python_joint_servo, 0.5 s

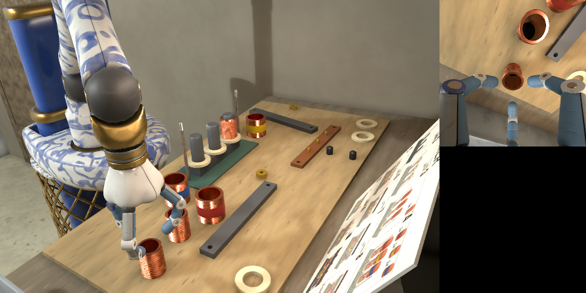R joints 17 35 -4 88 3 57 -32, 542 -177 88, 0 0 -100, 98 18 0, 54, tips 0 -34 136, 31 17 136, -31 18 136. Torso joints 531. Base. Camera 993 -407 498, -65 60 -46, 71 70 -9
arm.servo_j([0.300, 0.610, -0.072, 1.543, 0.049, 0.986, -0.566])
arm.gripper.move(0.054)
arm.move_thumb(0.000, -0.034, 0.136)
arm.move_index(0.031, 0.017, 0.136)
arm.move_middle(-0.031, 0.018, 0.136)
torso.move(0.531)
base.move(0.000, 0.000, 0.000)

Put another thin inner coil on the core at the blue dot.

arm.servo_j([0.300, 0.659, -0.068, 1.580, 0.053, 0.901, -0.566])
arm.gripper.move(0.057)
arm.move_thumb(0.000, -0.036, 0.138)
arm.move_index(0.032, 0.018, 0.138)
arm.move_middle(-0.032, 0.018, 0.138)
